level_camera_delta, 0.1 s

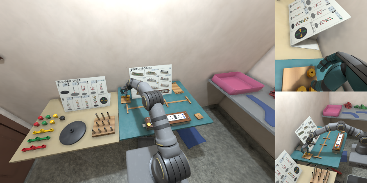R -126 631 617, 0 100 -1, -75 1 66, 31, tips 12 17 104, 20 61 105, 6 61 105. Base. Head -10 44. Camera 695, 0 69 72, 100 0 0

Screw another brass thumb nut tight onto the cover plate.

R484515509501498500500t500500500i500500500m500500500
